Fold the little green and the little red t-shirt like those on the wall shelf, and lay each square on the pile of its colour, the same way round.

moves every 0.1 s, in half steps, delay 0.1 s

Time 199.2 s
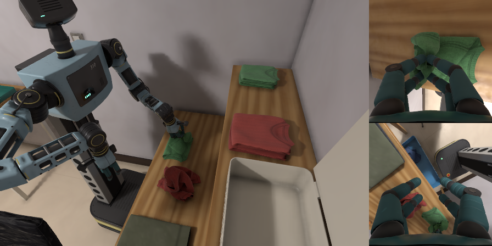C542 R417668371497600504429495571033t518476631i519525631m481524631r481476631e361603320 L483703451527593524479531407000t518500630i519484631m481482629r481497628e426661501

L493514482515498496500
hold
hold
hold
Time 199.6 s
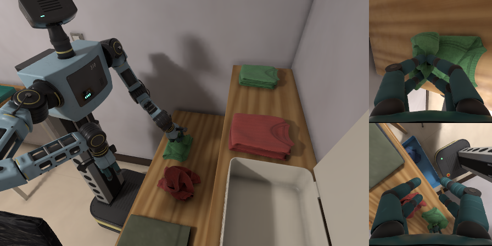C542 R417668371497600504429495571033t518476631i519525631m481524631r481476631e361603320 L482704449529591531481537409000t518500630i519484631m481482629r481497628e426660497

hold
hold
hold
Le515494506
Le527490514
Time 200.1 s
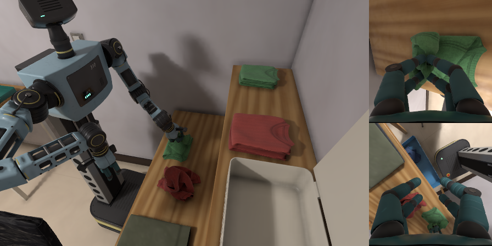C542 R417668371497600504429495571033t518476631i519525631m481524631r481476631e361603320 L482705449529591531481537409000t518500630i519484631m481482629r481497628e427660497

L499500502e535486515
L497506497506498501500e525490493
L494514489515498500500e514494469
L491522481522496499500
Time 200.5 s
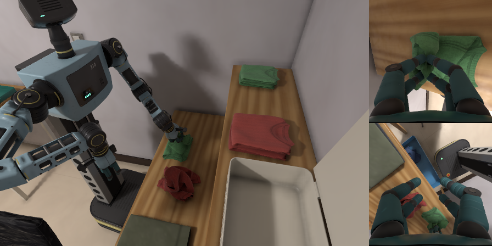C542 R417668371497600504429495571033t518476631i519525631m481524631r481476631e361603320 L482705448529590533481539410000t518500630i519484631m481482629r481497628e431659497

L492524479527496499500
L492526479527496499500
L492526479529496499500
L491526481526496500500
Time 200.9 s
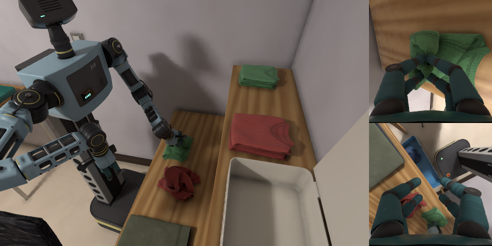C542 R417668371497600504429495571033t518476631i519525631m481524631r481476631e361603320 L481710445528584547484553416000t518500630i519484631m481482629r481497628e432657486

L491524481526496500500
L492520483522498501500
L493518486520498500500r500472476
L495512491515498500500
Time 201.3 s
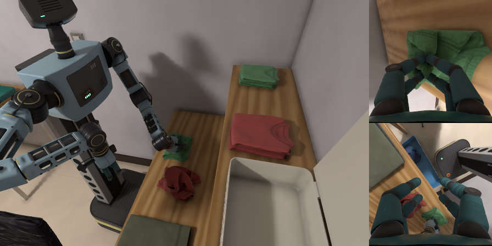C542 R417668371497600504429495571033t518476631i519525631m481524631r481476631e361603320 L480714442527575560485565425000t518499630i519484631m481482630r481497628e433653475

L496508494511498500500
Le507484479
hold
hold
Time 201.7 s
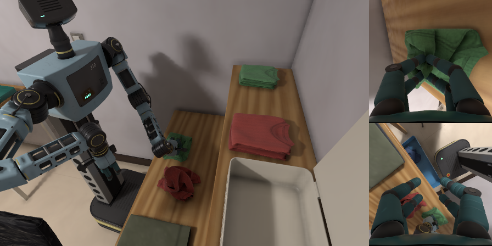C542 R417668371497600504429495571033t518476631i519525631m481524631r481476631e361603320 L479715441526571565486569429000t518499630i519484631m481482630r481497627e434650470

hold
hold
hold
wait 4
L498500499
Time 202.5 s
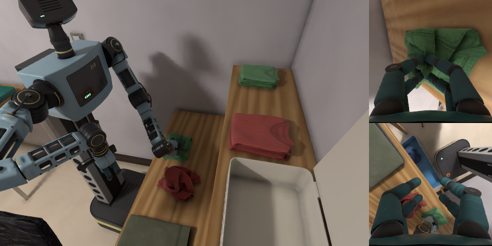C542 R417668371497600504429495571033t518476631i519525631m481524631r481476631e361603320 L479715441526572565486569429000t518499630i519484631m481482630r481497627e434650470

L497500497
L498500495501500503500e510488487
L498498495e513486486
L500498496e512486488
